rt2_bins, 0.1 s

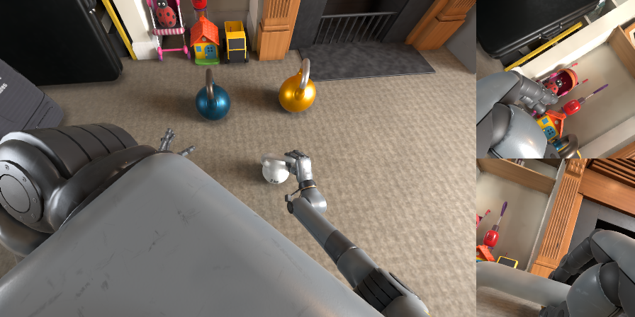R 530 114 185, 38 74 -55, 58 27 77, 8, tips 16 27 123, 24 54 124, 6 50 122, -13 49 121. L 266 461 293, 98 4 17, 5 -100 -3, 96, tips 17 13 122, 29 -106 124, 6 -107 125, -18 -107 121. Camera 100 41 902, 36 29 -89, 63 -77 0

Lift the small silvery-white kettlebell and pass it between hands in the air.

0 127 130 133 128 128 128 255 128 128 128 128 128 128 128 128 128 128 128 128 133 123 129 134 133 126 26 128 123 129 128 133 128 128 132 128 128 132 128
